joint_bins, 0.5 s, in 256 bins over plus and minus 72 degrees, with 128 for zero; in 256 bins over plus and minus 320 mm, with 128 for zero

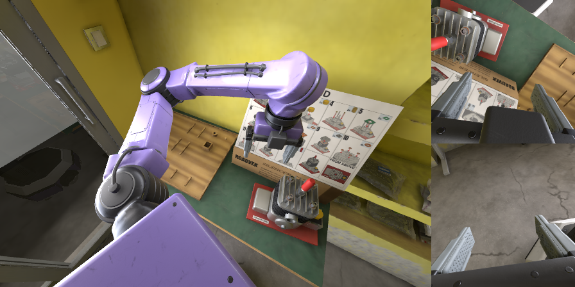R joints 17 26 51 51 -58 -51 36, -101 -287 486, -82 0 -57, 0 100 0, 94. L joints 103 51 105 123 -20 -134 -19, 376 154 1139, 1 0 -100, -60 80 -1, 94. Torso joints 777. Base. Head 48 50. Camera 102 57 1489, 43 47 -77, 74 -68 0

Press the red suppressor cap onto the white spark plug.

128 128 128 128 128 128 128 255 129 131 128 130 130 128 127 255 128 128 128 128 128 128
